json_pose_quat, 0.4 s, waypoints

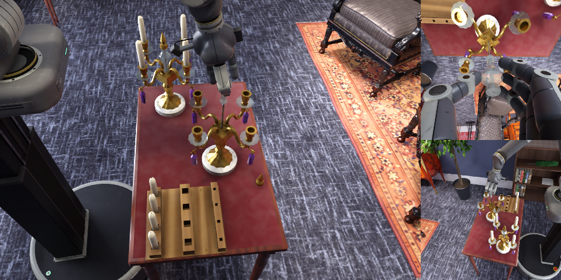R 580 -73 369, 24 5 -97, 8 99 7, 34, tips 0 -28 175, 30 21 177, 0 29 179, -30 22 177. Base. Camera 421 -699 917, 12 62 -78, 98 -17 2
{"arm": {"position": [0.580, -0.073, 0.369], "rotation": [0.120, 0.043, 0.991, 0.030], "gripper": 0.034, "thumb": [0.000, -0.028, 0.175], "index": [0.030, 0.021, 0.177], "middle": [0.000, 0.029, 0.179], "ring": [-0.030, 0.022, 0.177]}, "base": [0.000, 0.000, 0.000]}

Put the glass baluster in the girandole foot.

{"arm": {"position": [0.580, -0.073, 0.361], "gripper": 0.020, "thumb": [0.000, -0.024, 0.174], "middle": [0.000, 0.022, 0.177]}}
